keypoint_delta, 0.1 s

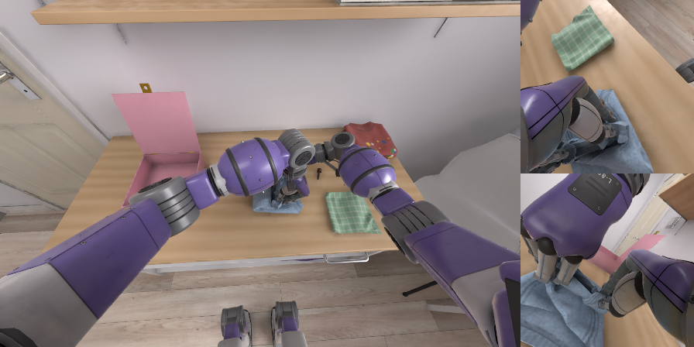R 71 514 357, -50 86 -4, -86 -50 -2, 0, tips 15 37 124, 21 51 126, 5 48 125, -12 47 122. L 74 514 255, -50 87 -4, -87 -50 -2, 1, tips 14 -34 124, 22 -50 125, 4 -50 125, -13 -47 122. Base. Head -5 55. Camera 1308, 0 82 57, 100 0 0

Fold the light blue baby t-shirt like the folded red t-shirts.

R499498500505502500504503500t505541478i496472484m500487492 L500498500508505500501500500t506457477i496527485m501513492r500500500 B500500500
